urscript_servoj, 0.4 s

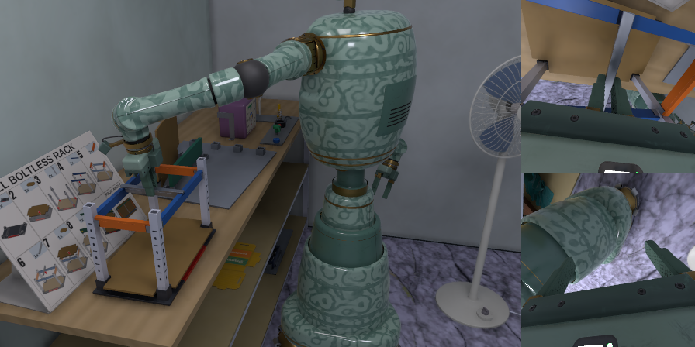R joints 22 -5 116 65 125 98 46, 77 -342 599, 0 49 -87, 1 -87 -49, 110. L joints 88 116 -101 64 -103 100 -54, 90 743 1018, 4 -17 -98, 52 -84 16, 11. Torso joints 398. Base. Camera -886 1314 1566, 65 -63 -42, -71 -71 -2
servoj([0.3886, -0.0953, 2.0326, 1.1304, 2.1739, 1.7111, 0.8078]) # right
rq_move(0) # right
servoj([1.5279, 2.0184, -1.7580, 1.1085, -1.7893, 1.7391, -0.9492]) # left
rq_move(229) # left
set_torso([0.398])
set_base([0.000, 0.000, 0.0000])

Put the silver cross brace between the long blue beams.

servoj([0.3900, -0.0988, 2.0325, 1.1370, 2.1737, 1.7135, 0.8055]) # right
servoj([1.5202, 2.0440, -1.7603, 1.2234, -1.8794, 1.6461, -0.7963]) # left
rq_move(255) # left
